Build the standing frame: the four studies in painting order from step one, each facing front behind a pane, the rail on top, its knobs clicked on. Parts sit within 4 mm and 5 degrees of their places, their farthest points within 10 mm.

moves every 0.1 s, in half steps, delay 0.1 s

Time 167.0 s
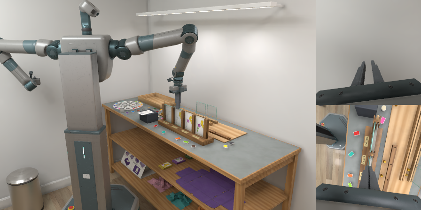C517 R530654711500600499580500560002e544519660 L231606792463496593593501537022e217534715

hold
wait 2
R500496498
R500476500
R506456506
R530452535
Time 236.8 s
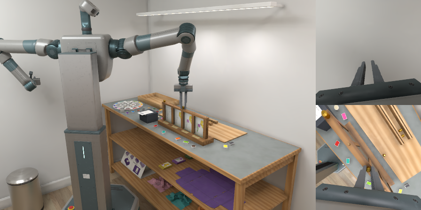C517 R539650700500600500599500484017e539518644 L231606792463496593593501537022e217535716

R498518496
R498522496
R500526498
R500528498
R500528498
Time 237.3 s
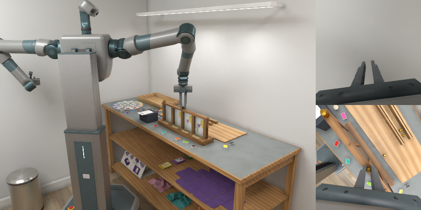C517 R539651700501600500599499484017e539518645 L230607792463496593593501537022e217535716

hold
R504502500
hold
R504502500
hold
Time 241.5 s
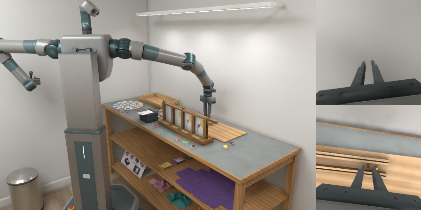C517 R591685746500600500559500419028e546566696 L231606792463496593593501537022e217535716

R498540498
R498534498
R500522498
hold
hold
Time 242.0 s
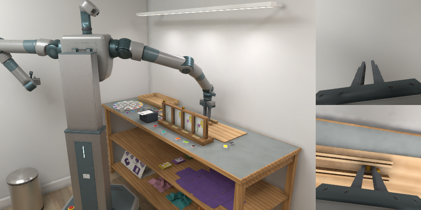C517 R590693746500600500559500419028e544572700 L231606792463496593593501537022e217535716

hold
hold
R498498500500500500472
hold
hold
hold
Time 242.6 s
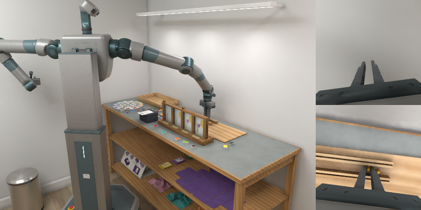C517 R590694746500600500559500419017e543572700 L231606792463496593593501537022e217535716

R500486498
R500468498
R494438496
R482406491
R457392484
R427394473
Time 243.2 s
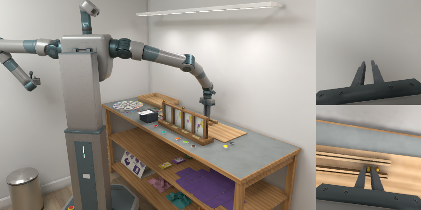C517 R590687746500600500559500419017e546566696 L231606792463496593593501537022e217535716

R402406464
R386418459
R378424456
R374428456
R374430456
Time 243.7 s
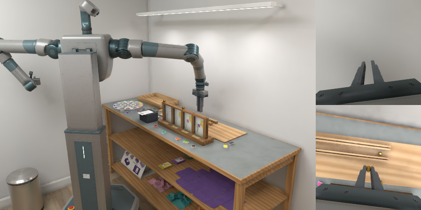C517 R573668740501600500559500419017e549548678 L231606792463496593593501537022e217535716

R374430456
R374430456
R374430454
R374430454e486456445
R376430454e484460445
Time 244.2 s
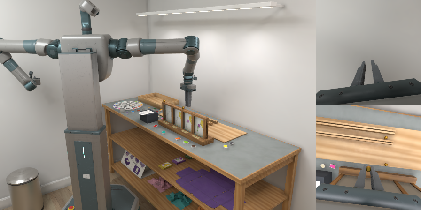C517 R549655732501600500559500419017e547535664 L231606792463496593593501537022e217535716

R382434459
R394442461
R413456468
R439480475
R463504484
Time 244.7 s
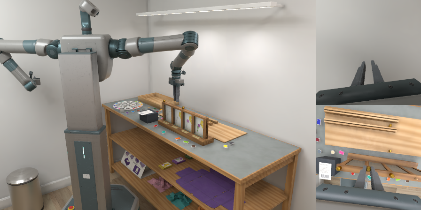C517 R527642724501600500559500419017e544528655 L231607792463496593593501537022e217535716

R482522491
R492524496
R498518498
hold
hold
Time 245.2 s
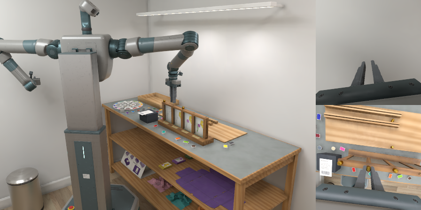C517 R522645722500600500559500419017e545529656 L231606792463496593593501537022e217535716

hold
hold
R498502498
R498506498
R496510498
R496512498
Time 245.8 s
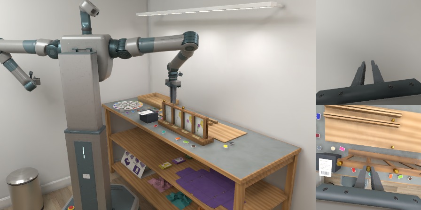C517 R522646722500600500559500419017e545529657 L231606792463496593593501537022e217535716

R498514498
R498514498
R500514498
R502514498
R502514498
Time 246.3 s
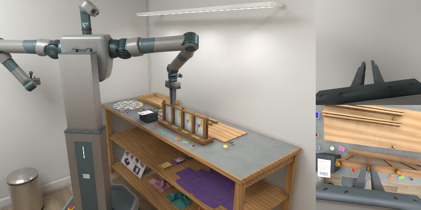C517 R522649722500600500559500419017e546531658 L231607792463496593593501537022e217535716

R502514498
R500514498
R500518496
R502522496
R502526496
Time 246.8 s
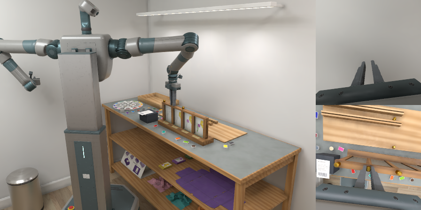C517 R522650722500600500559500419017e546531659 L230607792463496593593501537022e217535716

R502530494
R502530494
R504502500500500500500
R502502498
hold
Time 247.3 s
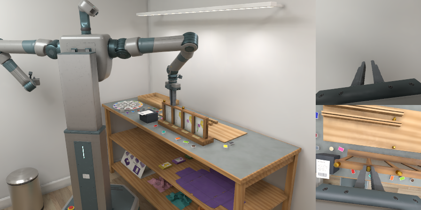C517 R522651722501600501559500419016e546531659 L230607792463496593593501537022e217535716

hold
R502502498500500500500
hold
R500502498
hold
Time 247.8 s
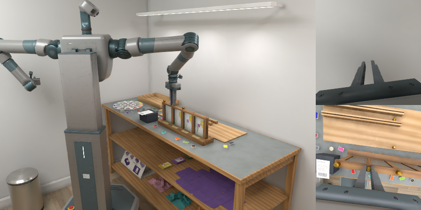C517 R522651722500600501559500419016e546531659 L230607792463496593593501537022e217535716

R500502500498500500516
hold
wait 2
R498500500
R500482500
R508468502
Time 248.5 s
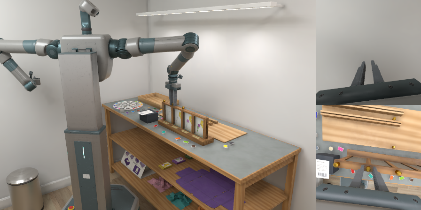C517 R522650722500600500558500419032e546531659 L231606792463496593593501537022e217535716

R542476508
R577502513500500500504
R607532521
R623554526
R629564528
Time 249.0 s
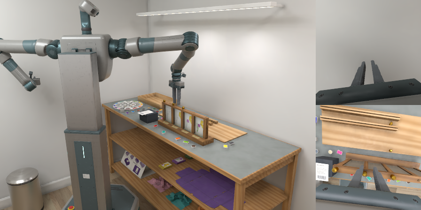C517 R531649724500600500559499419036e546530659 L230607792463496593593501537022e217535716

R629568526
R629568526
R627566526
R629566526
R627566526
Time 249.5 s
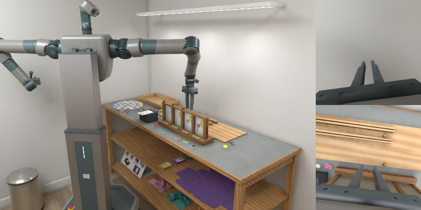C517 R556662730499600499558500419036e548538667 L231606792463496593593501537022e217535716

R629568526
R627568526
R627566526
R621562525
R601552521e486576581
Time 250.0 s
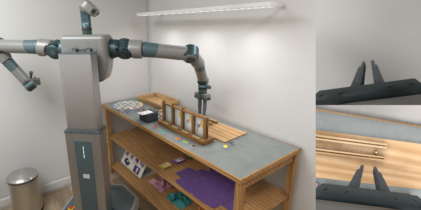C517 R581676736499600500558500419036e549552681 L231606792463496593593501537022e217535716

R575540515
R546524508
hold
R508502500
hold
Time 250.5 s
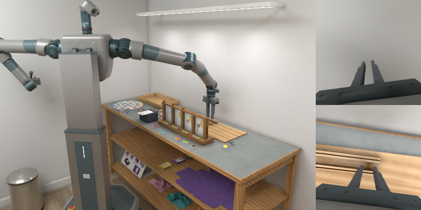C517 R596684739500600500558500419036e547564693 L231606792463496593593501537022e217535716

hold
hold
R500514498
R500528498
R498540498
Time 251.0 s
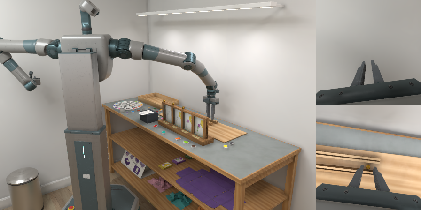C517 R596685739500600500558500419036e546564693 L231606792463496593593501537022e217535716

R498542500
R498540498
R500532498
R500522498
hold
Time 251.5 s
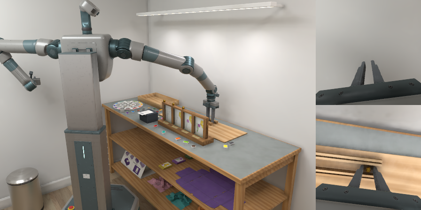C517 R596692739500600500558500419036e544571697 L231606792463496593593501537022e217535716

hold
R498498498
hold
R498498498500498500464
hold
hold
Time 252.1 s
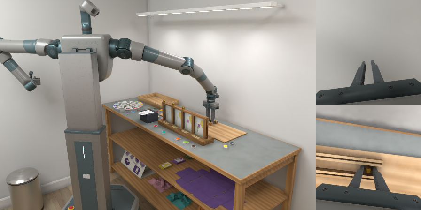C517 R596694739500600500559500419022e544573698 L231606792463496593593501537022e217535716

hold
R500486498
R500468498
R496436492
R489406483
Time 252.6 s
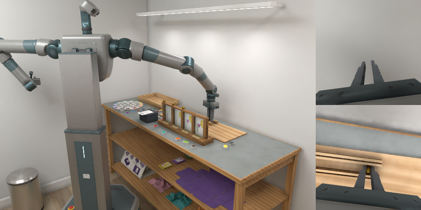C517 R596691739500600500559499419017e544571698 L231606792463496593593501537022e217535716

R474392461
R457394436502502502500
R442406411
R433418397
R429424391
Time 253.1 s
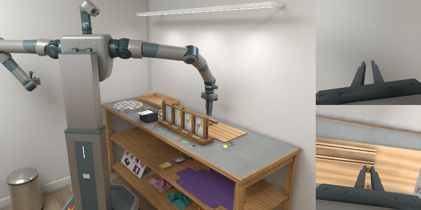C517 R590673729501600500559500419017e549552681 L231606792463496593593501537022e217535716

R427428389
R427430389e478398401
R427430387e470402401
R425430387e464402406
R427430387e458402410
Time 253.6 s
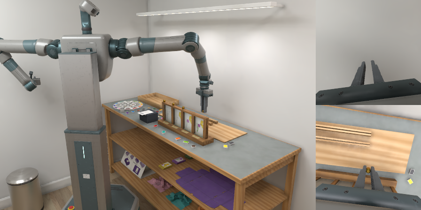C517 R577659708501600500559500419017e546531660 L231606792463496593593501537022e217535716

R427430387
R427430387
R431432395
R436440403
R449456424e456444450
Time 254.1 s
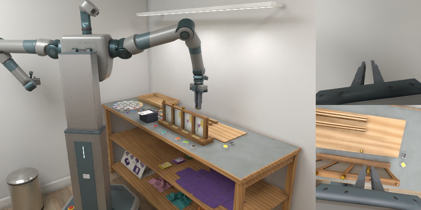C517 R563646686501600501559500419017e537512644 L231606792463496593593501537022e217535716

R464480444e471468467
R479504467e489492483
R489522481
R496524494
R500518498
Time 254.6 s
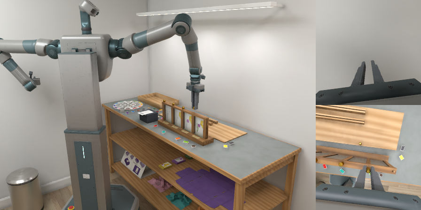C517 R557644677500600501559501419017e532505638 L231606792463496593593501537022e217535716

hold
hold
hold
hold
hold
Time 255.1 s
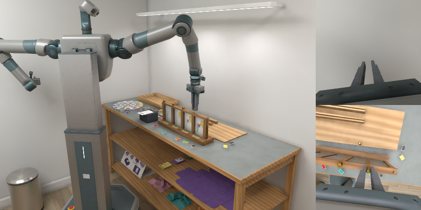C517 R557645677500600500559500419017e533506639 L231606792463496593593501537022e217535716

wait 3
R500500500
hold
hold
R498502500
R496506500
R494510500
R494510500
hold
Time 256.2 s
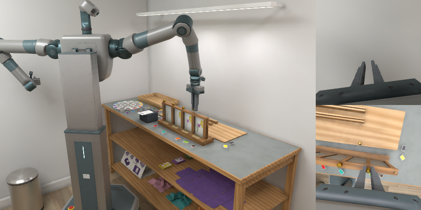C517 R557646677500600500559500419017e533507639 L231606792463496593593501537022e217535716

R498504498
R498506498
R498510498
R500514500
R502514500
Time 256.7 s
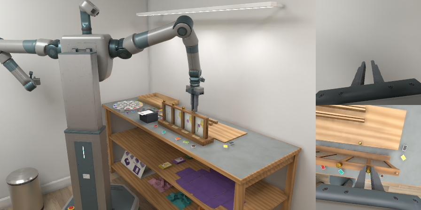C517 R556648677500600500559500419017e534508640 L231606792463496593593501537022e217535716

R502516502
R500514502
R498514502
R496520502
R494524502
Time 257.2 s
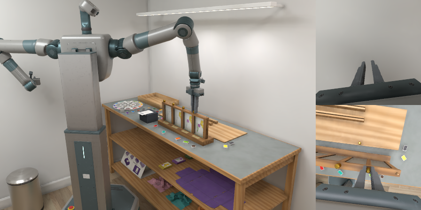C517 R556650678500600500558500419017e535509641 L230607792463496593593501537022e217535716

R494528502
R494530502
R494530504
R504502500500500500500
R504502500
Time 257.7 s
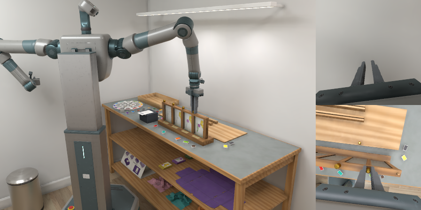C517 R556651677501600501558500419017e535510642 L230607792463496593593500537022e217535716

R504502502500498502500
hold
hold
hold
hold
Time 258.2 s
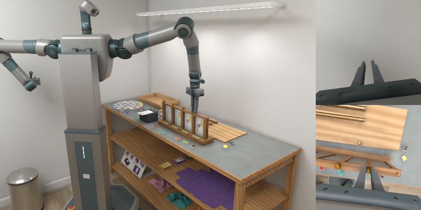C517 R556651678500600500559500419017e535509642 L231606792463496593593501537022e217535716

R500502500500500500519
hold
R498502502
hold
R498498500
R500484502
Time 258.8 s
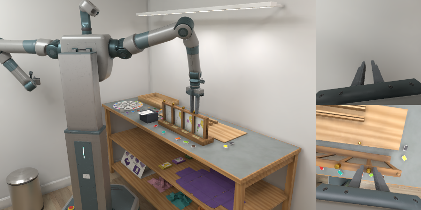C517 R556651678500600500559500419036e535509642 L231606792463496593593501537022e217535716

R502466508
R512456535
R523462565
R532494590
R534534598
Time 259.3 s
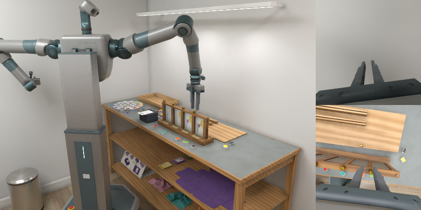C517 R558645684500600500559500419036e534507641 L230606791463496593593501537022e217535716

R530576587
R525606571
R521620557
R516626549
R516624545
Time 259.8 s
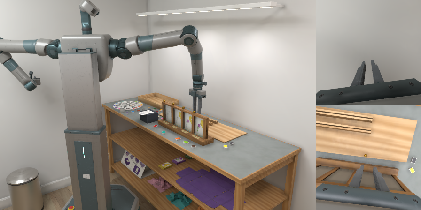C517 R564661699499600500559500419036e543521654 L231606792463496593593501537022e217535716

R514618543
R512600535
R509576526
R505544514
R502520506
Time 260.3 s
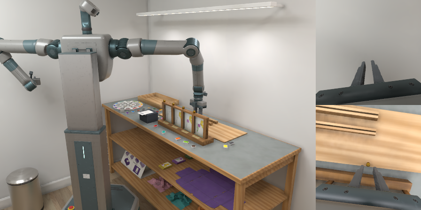C517 R566682707499600500559500419036e548540668 L231606792463496593593501537022e217535716

hold
hold
hold
hold
R500514500
R500530498
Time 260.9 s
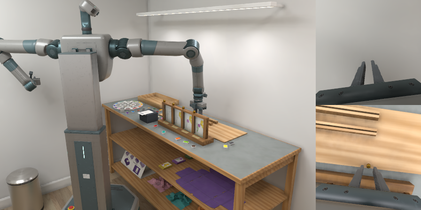C517 R567683707500600500559500419036e548542669 L231606792463496593593501537022e217535716

R500542498
R500546496
R500542498
R498536496
R500522498
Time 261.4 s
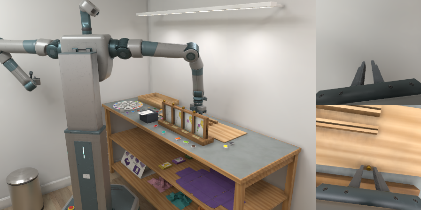C517 R567691707500600500559500419036e548548673 L231606792463496593593501537022e217535716

hold
R500502498
hold
R498498498500498500464
hold
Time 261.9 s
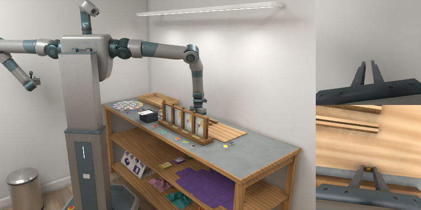C517 R567694707500600500559500419036e548550674 L231606792463496593593501537022e217535716

hold
hold
R500494498
R500478498
R500454496
R501420482
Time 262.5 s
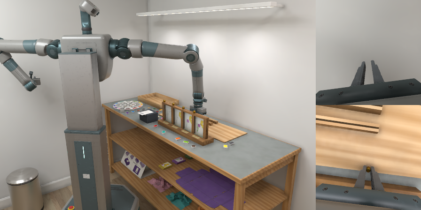C517 R567692707500600500559500420017e548549674 L231606792463496593593501537022e217535716

R502392466
R504376446e485398421
R505370434
R505370426
R505370422
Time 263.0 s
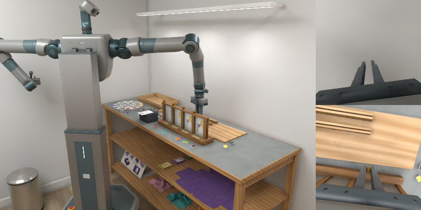C517 R568671699501600500559500419017e547533663 L231606792463496593593501537022e217535716

R505372422
R508374420e448404412
R508384408e444416413
R511400392e440430411
R512428374e442448415
